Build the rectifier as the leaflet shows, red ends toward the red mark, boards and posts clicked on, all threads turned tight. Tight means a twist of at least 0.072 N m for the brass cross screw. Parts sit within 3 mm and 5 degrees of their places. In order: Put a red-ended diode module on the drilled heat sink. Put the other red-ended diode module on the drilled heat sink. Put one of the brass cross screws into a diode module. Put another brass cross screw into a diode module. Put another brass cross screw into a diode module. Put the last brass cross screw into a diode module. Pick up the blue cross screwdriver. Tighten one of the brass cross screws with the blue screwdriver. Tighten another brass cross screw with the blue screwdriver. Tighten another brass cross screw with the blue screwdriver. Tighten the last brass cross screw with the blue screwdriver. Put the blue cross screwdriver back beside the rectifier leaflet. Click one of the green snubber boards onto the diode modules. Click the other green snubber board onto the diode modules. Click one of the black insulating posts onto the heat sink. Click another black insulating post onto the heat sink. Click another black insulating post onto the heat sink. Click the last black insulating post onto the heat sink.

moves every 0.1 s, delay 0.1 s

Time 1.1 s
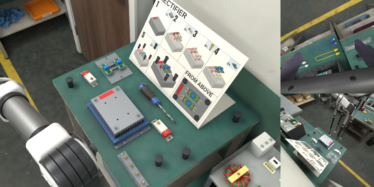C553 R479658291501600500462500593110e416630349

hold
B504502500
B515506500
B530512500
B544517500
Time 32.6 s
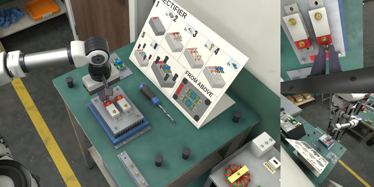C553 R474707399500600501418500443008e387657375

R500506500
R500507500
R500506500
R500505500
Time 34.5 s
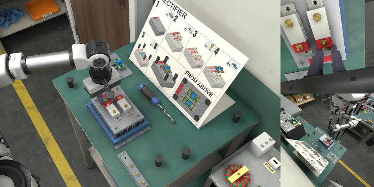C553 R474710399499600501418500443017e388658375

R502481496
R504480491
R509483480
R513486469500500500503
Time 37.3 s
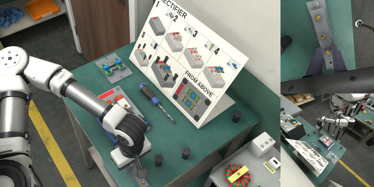C553 R498722343499600501418500443020e420651385

R500500500500500500480
hold
hold
hold
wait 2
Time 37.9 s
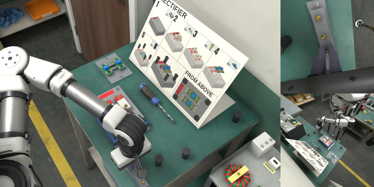C553 R498722343499600501418500443008e420651385

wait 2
R500493500
R500485500
R500476502
R498470506
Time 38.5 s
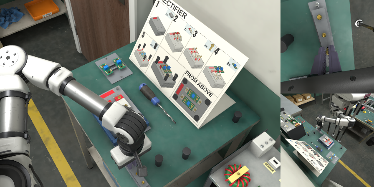C553 R498718343499600501418500443008e419650385

R496466515
R493466524
R490471534
R487478542
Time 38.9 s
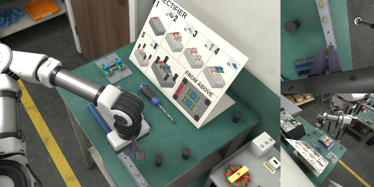C553 R496705350500600501418500443008e413645382

R485486547
R485493549500500500500
R486500545
R488505539
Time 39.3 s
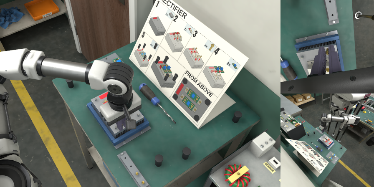C553 R490699369500600500418500443008e402647379

R491510529
R494512520
R497513510
R499512503
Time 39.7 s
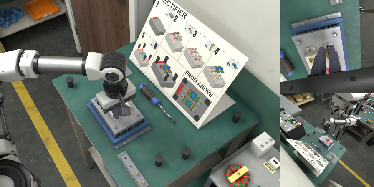C553 R487703380500600500418500443008e397651378

R500508500
hold
R500501500
hold
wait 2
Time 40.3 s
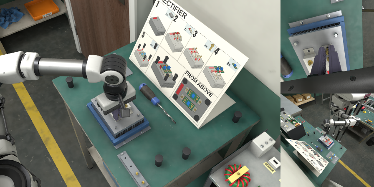C553 R487706380500600501418500443008e397653379

hold
R500502500500501500500
R500504500
R500505500
R500505500
R500505500
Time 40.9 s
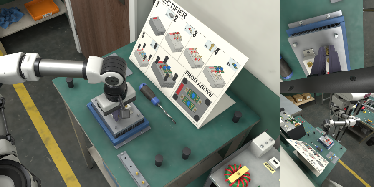C553 R487708380500600501417500444008e397654379

R500506500
R500506499
R500506499
R500505500
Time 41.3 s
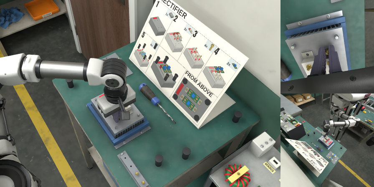C553 R487710380500600501417500444008e397655379

R500500500
hold
hold
hold
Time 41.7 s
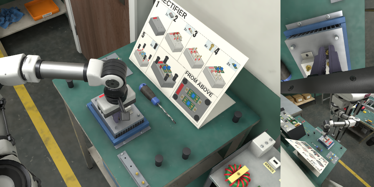C553 R487710380500600501417500444008e397655379

hold
hold
R500500500500500500510
R500500500500500500509
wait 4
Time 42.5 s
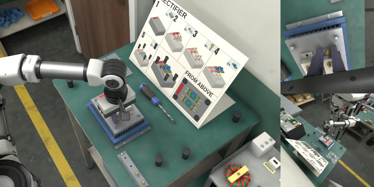C553 R487710380500600501417500444017e397655379

hold
R500494500
R501487500
R502482496
R504483490
R507487480
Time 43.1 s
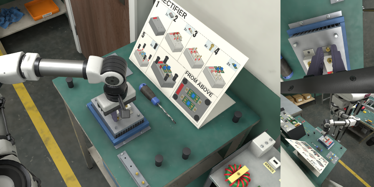C553 R487706379500600501417500444017e397653379

R511491470500500500503
R515495459
R518497452
R519501449
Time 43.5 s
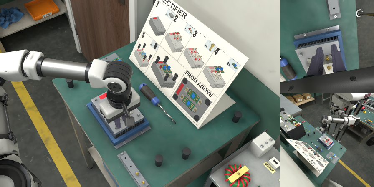C553 R491702368500600501417500444020e402649380

R519505448
R519512450
R517517453
R513523464
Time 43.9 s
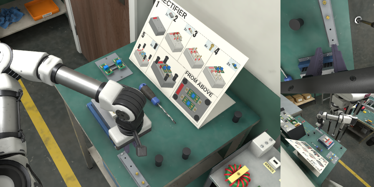C553 R499704348499600501417500444020e416645383

R509526475
R505523487
R502517495
R500510499
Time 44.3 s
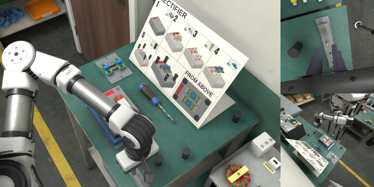C553 R503714336499600501417500444020e428646385

R500505500
hold
R500500501
hold
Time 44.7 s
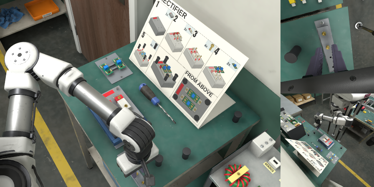C553 R503716336500600500417500444020e428647385

hold
hold
R500507500
R500513500
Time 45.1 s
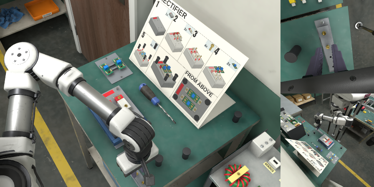C553 R503717336500600500417500444020e428647385

R500515499
R500512499
R499508500
hold
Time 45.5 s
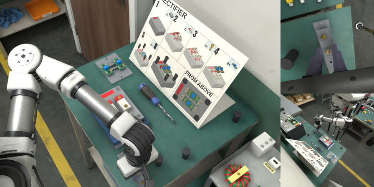C553 R503722336500600500417500444020e429649386

hold
R500500500500500500480
hold
hold
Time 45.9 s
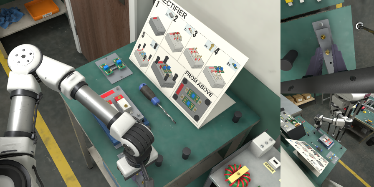C553 R503722336500600500417500444017e429650386

hold
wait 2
R500492500
R500482501
R500471505
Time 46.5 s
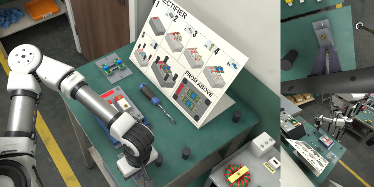C553 R503721336500600500417500444008e429649386

R499466512
R497464524
R494467537
R492474548
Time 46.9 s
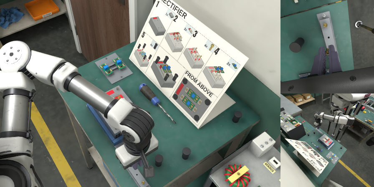C553 R502708341500600500417500444008e423645384

R492482554
R492490557
R492495558
R491500555
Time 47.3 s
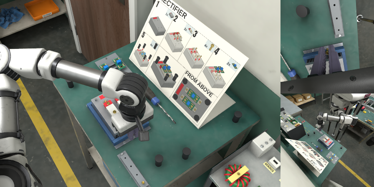C553 R499700364500600500417500444008e409647382

R492504550
R494509540
R496512530
R497514516
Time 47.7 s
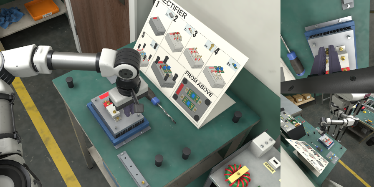C553 R496701382500600500417500444008e406650381

R499513506
R500509500
hold
hold
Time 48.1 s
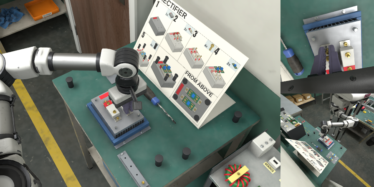C553 R495706386500600501417500444008e405653382

R500500500
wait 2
R501501500
R501502500500500499500
R501503500
R500504500
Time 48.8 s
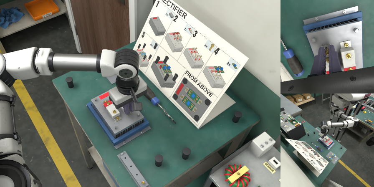C553 R495707386500600501417500444008e405653382

R500505500
R500506500
R500500500
hold
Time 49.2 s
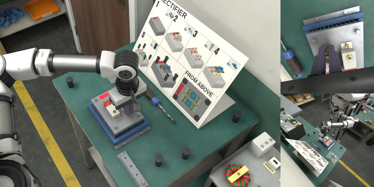C553 R495708386501600501417501444008e405654382

hold
hold
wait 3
R500499500
R500498500
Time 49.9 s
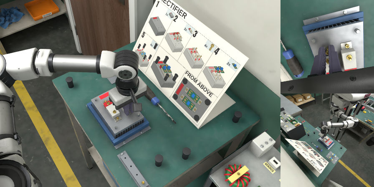C553 R495708386501600501417501444008e405654382

R500497500
hold
R500501500
R500504500
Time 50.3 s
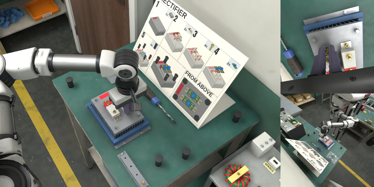C553 R495707386501600501417501444008e405653382

R500506500
R500506500
R500500500
hold
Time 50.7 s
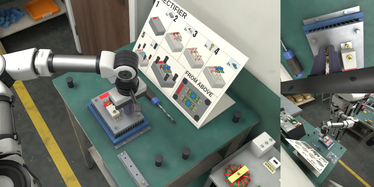C553 R495708386501600501417501444008e405654382

hold
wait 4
R501498500
R501497500
hold
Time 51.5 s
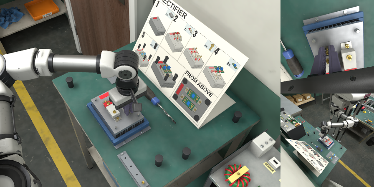C553 R495707386501600501417501444008e405653382

R500500499
R500502499
R500504499
R500506500
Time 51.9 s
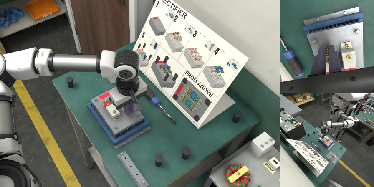C553 R496707386501600501417501444008e405653382

R500506500
R500500500
hold
hold
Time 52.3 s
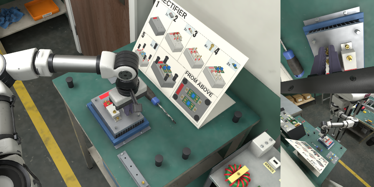C553 R496708385501600501417501444008e405653382

hold
hold
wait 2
R500498500
R500497501
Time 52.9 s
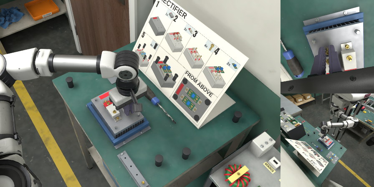C553 R496708386501600501417501444008e405654382

R499498501
R499500501
R499503501
R500504501
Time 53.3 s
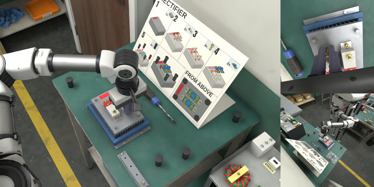C553 R495707386501600501417501444008e405653382

R500506500
R500500500
hold
hold
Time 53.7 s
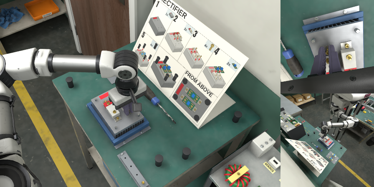C553 R495707386501600501417501444008e405654382

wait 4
R500499500
R500497500
R501497500
R502499500
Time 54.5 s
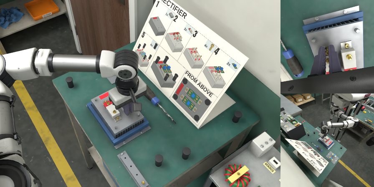C553 R495707386501600501417501444008e405653382

R502502500
R501504500
R500505500
R500506500
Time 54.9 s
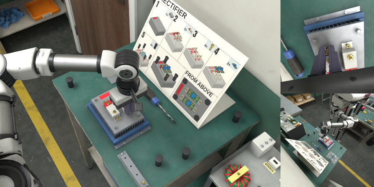C553 R496708386501600501417501444008e405653382

R500506500
R500500500
hold
hold
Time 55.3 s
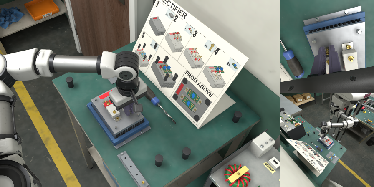C553 R496708386501600501417501444008e405654382

hold
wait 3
R500499500
R500498500
R499496500
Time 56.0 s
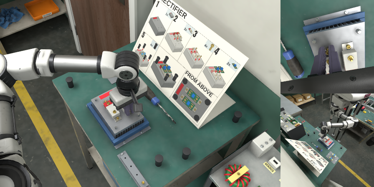C553 R496708386501600501417501444008e405654382

R498496499
R498499499
R499502499
R500505500
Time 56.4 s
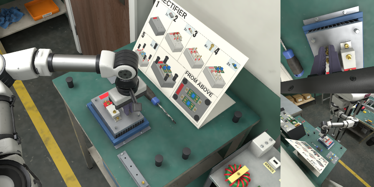C553 R495707386501600501417501444008e405653382

R500506500
R500500500
hold
hold
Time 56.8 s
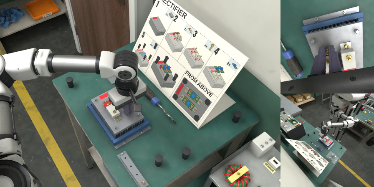C553 R495708386501600501417501444008e405653382

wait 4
R500498500
R501497500
R502498501
R503500502
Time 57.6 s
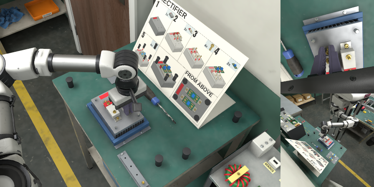C553 R495707386501600501417501444008e405653382

R502502502
R500503501
R500503500
R500502500
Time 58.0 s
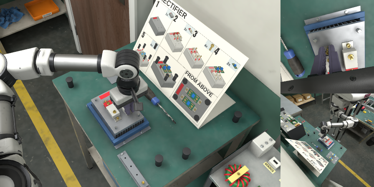C553 R496707386501600501417501444008e406653382

R500502500
hold
R498500499
hold
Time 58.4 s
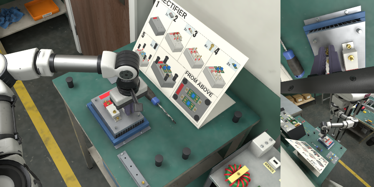C553 R496708386501600501417501444008e405654382

R498500499
hold
R500502500
R501504500
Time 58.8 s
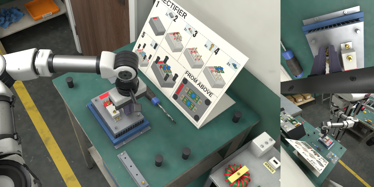C553 R495708386501600501417501444008e405654382

R501506500
R500506500
R500505500
R500503500
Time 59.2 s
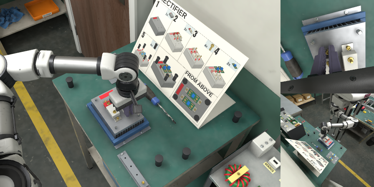C553 R495710386500600501417501444008e405655382

R500500500
hold
hold
hold
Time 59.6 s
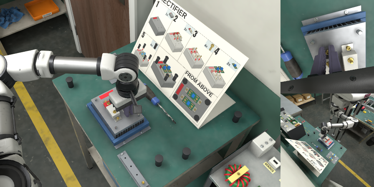C553 R495710386500600501417501444008e405655382

hold
hold
R500500500500500500510
R500500500500500500509
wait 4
R500497500
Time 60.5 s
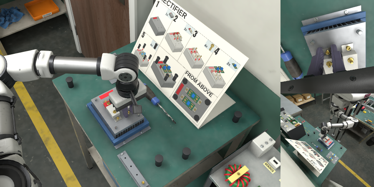C553 R495710386500600501417501444017e405655382

R500491500
R501485498
R502483494
R503485486
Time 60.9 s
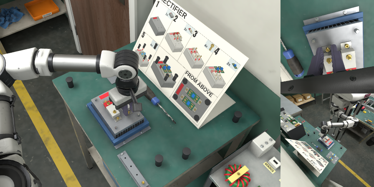C553 R496705385501600501417501444017e405652382

R505489475
R507493465499500501503
R509495456
R510497451500500500500
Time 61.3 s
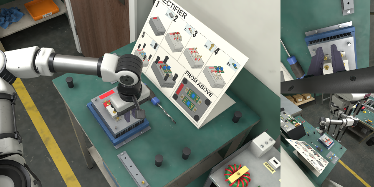C553 R498702375500600500417500444017e407650382

R511500447
R511502446
R511506446
R510509448
